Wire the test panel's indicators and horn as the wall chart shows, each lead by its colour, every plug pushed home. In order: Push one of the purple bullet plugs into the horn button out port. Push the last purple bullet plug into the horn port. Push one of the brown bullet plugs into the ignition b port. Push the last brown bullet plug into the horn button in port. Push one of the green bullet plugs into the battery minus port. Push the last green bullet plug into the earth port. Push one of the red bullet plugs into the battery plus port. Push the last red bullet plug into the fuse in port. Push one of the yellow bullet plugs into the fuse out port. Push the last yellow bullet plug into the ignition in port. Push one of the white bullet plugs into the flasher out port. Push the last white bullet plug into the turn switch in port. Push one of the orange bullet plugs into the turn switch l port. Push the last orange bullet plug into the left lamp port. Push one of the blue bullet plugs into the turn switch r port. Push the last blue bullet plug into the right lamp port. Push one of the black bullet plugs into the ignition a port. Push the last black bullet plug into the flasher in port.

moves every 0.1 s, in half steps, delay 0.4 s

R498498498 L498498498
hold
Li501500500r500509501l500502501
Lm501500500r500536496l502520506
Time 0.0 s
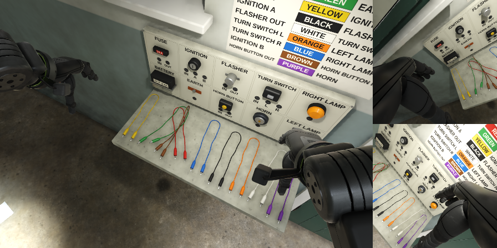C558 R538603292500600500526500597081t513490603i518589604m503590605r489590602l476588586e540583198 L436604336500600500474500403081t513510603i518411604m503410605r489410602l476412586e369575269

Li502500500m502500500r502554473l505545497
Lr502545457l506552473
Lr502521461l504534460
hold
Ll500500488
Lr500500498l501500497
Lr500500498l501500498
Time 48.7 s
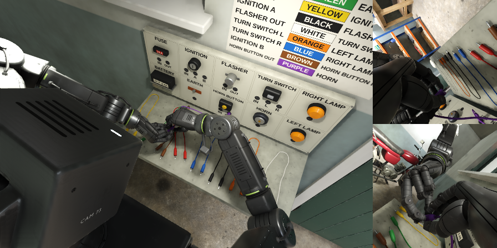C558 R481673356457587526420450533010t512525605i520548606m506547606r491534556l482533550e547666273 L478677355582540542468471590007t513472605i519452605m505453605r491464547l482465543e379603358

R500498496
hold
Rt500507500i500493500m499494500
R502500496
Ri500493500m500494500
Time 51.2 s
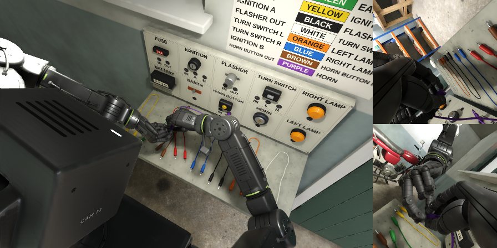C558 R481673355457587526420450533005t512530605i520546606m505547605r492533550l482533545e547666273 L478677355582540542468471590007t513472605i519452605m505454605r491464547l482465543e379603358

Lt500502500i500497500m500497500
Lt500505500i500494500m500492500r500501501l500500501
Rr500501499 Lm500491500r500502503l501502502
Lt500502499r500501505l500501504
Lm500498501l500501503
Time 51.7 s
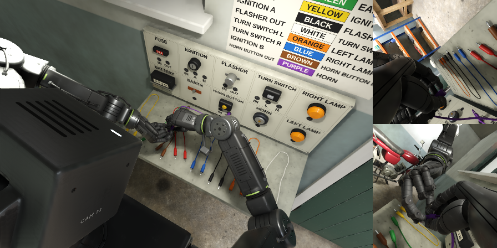C558 R481673355457587526420450533004t512530605i520546606m505547605r492535548l482535543e547666273 L478677355582540542468471590011t513474605i520450605m505452605r491464547l482465543e379603358

Lt500499500r500500502
Rt502511497i498494498 Lr500500502l500500501
Rt502511496 L500498496m500501500l500500501
L493496495r500500502
Ri499493497m500495497 L485492491r500500502l501500501e481502490
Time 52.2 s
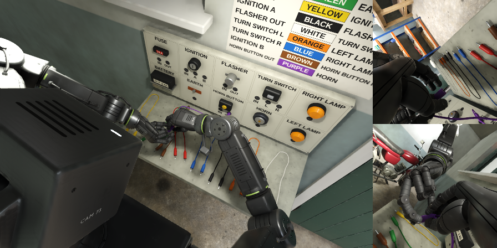C558 R481673355457587526420450533004t512530605i520546606m505547605r492536547l482535542e547666273 L478677355582540542468471590022t513478604i520445605m505443605r492466551l482467546e379603358

Rt501511496 L479488486l501500501e466504483
R504498498 L474486484l500500501e460512478
R524496494502500498500t501512496 L485488485r500500501l500500501
R551496489503498494500t502512496 L499494488l500500501
R579498485512492477500 L517498486
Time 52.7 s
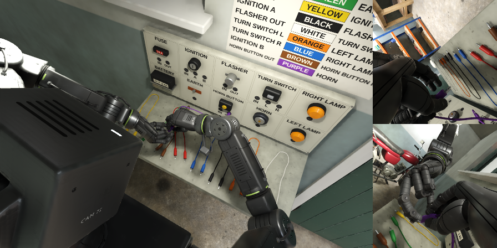C558 R481673355457586525420450533004t512530604i520546606m505547605r492536547l482535542e547666273 L477676354582540542468471590021t513478605i520444605m505444606r492466554l482467548e378603358

R597504483522486460500 L529500483
R595510483531480445500t503513496 L533502483
R585514484532478437500i498493498 L533502483
R573518485534478433500 L533500483
R569522488534478433500m500494497 L533500483
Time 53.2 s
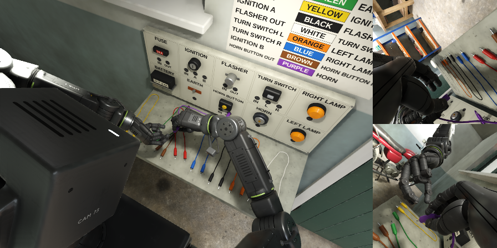C558 R488673354460588527417453531004t511530604i521545605m505547605r492536547l482535542e550665271 L475675352582540542468471590021t513478605i520444605m505444606r492466555l482467549e373605355

R569524490534478433500 L533500483
R569528490534478433500 L533502483
R570530492534478433500 L533502483
R570532492536478432500 L533502483
R568534494536478434500 L533502483
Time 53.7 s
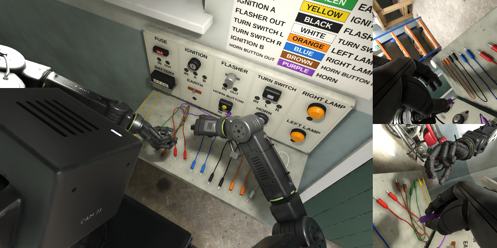C558 R507676352495589545401489510004t512530604i521546606m505547605r492536547l482535542e560658267 L482675349581540542468471590021t513478605i520444605m505444606r492466555l482467549e378609358

R568536494534478435500 L533500483
R566536496534478433500 L533500483
R566536498534478433500t502514495 L533502483
R564536500536478432500 L531502483
R562538502536478432500 L531502483
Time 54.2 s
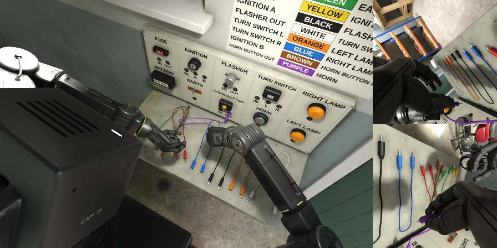C558 R523683352525569568407536497004t512530604i521545606m506547605r492536547l482535542e566654260 L489676346581540542468471590021t513478605i520444605m505444606r492466555l482467549e384613361

R563538506536478432500 L531502483
R567540510534478435500 L533502483
R570542520531480441500 L531500485
R575542527526484451500 L527500486
R563536532517490468500 L519500490
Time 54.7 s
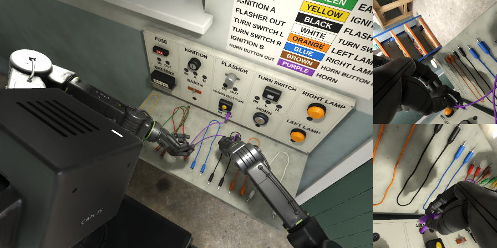C558 R537689353537533587435576499003t511530604i521545606m506547605r492536547l482535542e568654251 L496676343581540542468471590021t513478605i520444605m505444606r492466555l482467549e390617363

R547524532 L511502493
R526512522 L506500495
hold
R502500502t502510497i498494498m499495498
hold
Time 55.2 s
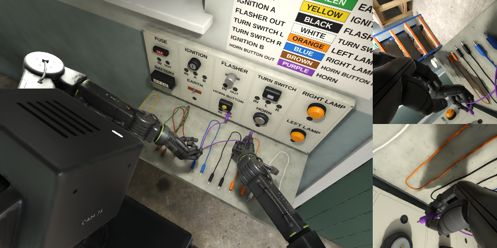C558 R551696357532501595467594510003t511531604i521545606m506547605r492536547l482535542e567656247 L502677340581540542468471590021t513478605i520444605m505444606r492466555l482467549e396620364

hold
hold
hold
hold
hold
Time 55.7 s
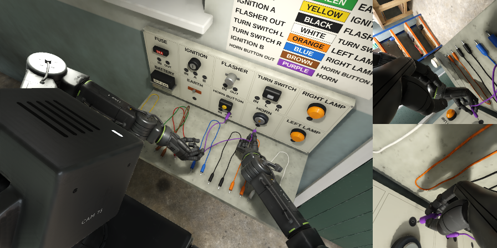C558 R555698361531497595471595512004t511530604i521546606m506547605r492536547l482535542e567657249 L503677340582540542468471590021t513478605i520444605m505444606r492466555l482467549e397621365

R498498500
hold
hold
R498500498
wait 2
R502496504492504505500
R505494510487506507500
R507494511487506507500
R505496510
R505498508 L498500498
R505498510
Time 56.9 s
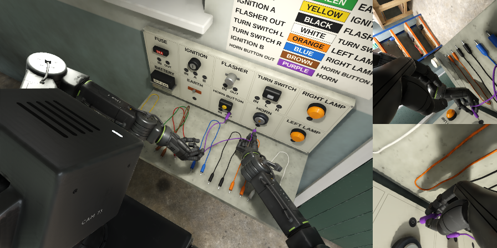C558 R555699361532500595470595510004t511530604i520545606m505547605r492536547l482535542e567656250 L503677340582540542468471590021t513478605i520444605m505444606r492466555l482467549e397621365

R505498512
R505498512 L498498498
hold
R502498504
Rt503512496m500494497
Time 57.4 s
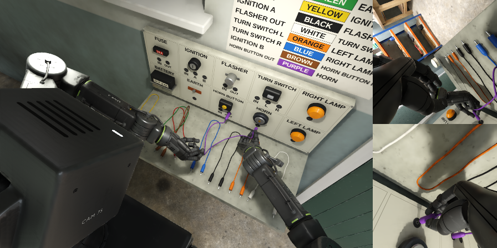C558 R557698364534505594468594506004t511530604i520545606m505547605r492536547l482535542e568654253 L503677340582540542468471590021t513478605i520444605m505444606r492466555l482467549e397621365

Rt503513496i498493497
Rt503514495m499493497
hold
R504498504t504519493i497490496m499491496
R507498505t504520493
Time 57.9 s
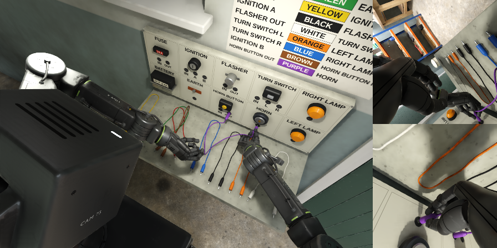C558 R557698365534505594468594506004t511530604i520545606m505547605r492536547l482535542e567654255 L503677340582540542468471590021t513478605i520444605m505444606r492466555l482467549e397620365

R509498509t504520492
R509496513
R507496513
R509496515
R510498517
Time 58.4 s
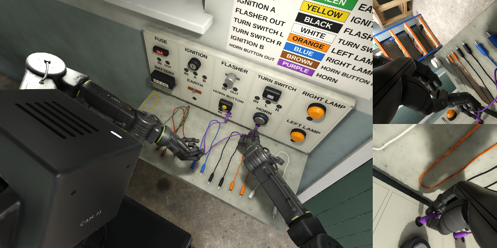C558 R558698365534505594468594506003t510531604i520546606m505547605r492536547l482535542e567654255 L503677340582540542468471590021t513478605i520444605m505444606r492466555l482467549e397620365

R512498519
R510498519
R507498513
hold
hold
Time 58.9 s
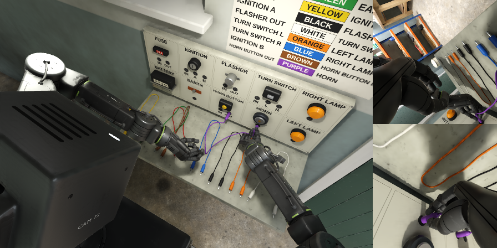C558 R559698367534505594468594506002t510532604i520546606m505548605r492536547l482535542e567653256 L503677339582539542468470590021t513478605i520444605m505444606r492466555l482467549e397620365

hold
R502498504t505516494i498491496m500491496r500500501l500500501
R498498496t504506497i500498498m500498498r500500503l501499503
R498498496t503494500i500507499m501506499r500498507l501498506
R498498496t503490501i500510500m501508500r500499505l500499503
R495498492t503490501i500510500m501508500
R493498485t501493501i500506500m500505501r500500503l500500501 L496500498
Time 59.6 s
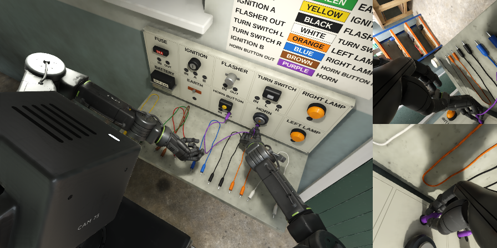C558 R559698367533505594468594506002t509532604i520546606m505548605r492536547l482535542e567653257 L503677339582540542468471590021t513478605i520444605m505444606r492466555l482467549e397620365

R485496469t500498500i500502500m500501500r500500503 L486510503498496500500
R476494452498502502500 L473520512494492503500
R462486439491506517500i500499500r500499501l500500501 L464530519483480508500
R452480434483512536500l500500501 L460534522473470511500
R455476444477518552500l500499502 L464532519465462513500
